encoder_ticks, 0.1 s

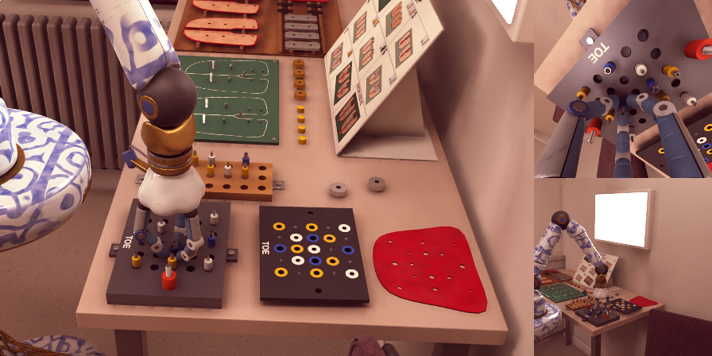R joints 6 23 -18 125 13 34 -52, 397 -137 37, 0 0 -100, 95 31 0, 15, tips 0 -15 146, 14 7 147, -13 8 147. Torso joints 532. Base. Camera 513 -882 702, 1 81 -58, 100 1 4
2119,2307,1840,3475,2196,2430,1454,15,0,-15,146,14,7,147,-13,8,147,532,0,0,2048

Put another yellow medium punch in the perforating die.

2115,2297,1836,3474,2190,2440,1459,15,0,-15,146,15,8,147,-14,8,147,532,0,0,2048
